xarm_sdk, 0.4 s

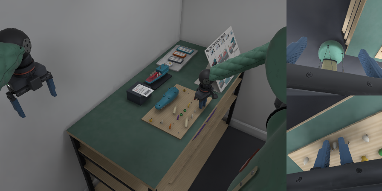R 511 -664 24, 0 0 -100, 24 97 0, 19. L 783 115 499, 0 0 -100, 0 -100 0, 110. Base. Camera 153 374 1007, 46 -60 -65, -81 -58 -4
right.set_servo_cartesian([511.0, -664.1, 23.9, -179.9, 0.0, 166.2])
right.set_gripper_position(147)
left.set_servo_cartesian([783.0, 115.2, 498.6, -179.9, 0.1, 0.0])
left.set_gripper_position(850)
base.move(0.0, 0.0, 0.0)

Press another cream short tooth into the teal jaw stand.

right.set_servo_cartesian([511.9, -664.0, 25.9, -179.9, 0.0, 166.2])
right.set_gripper_position(0)
left.set_servo_cartesian([782.9, 115.2, 498.7, -179.9, 0.1, 0.0])
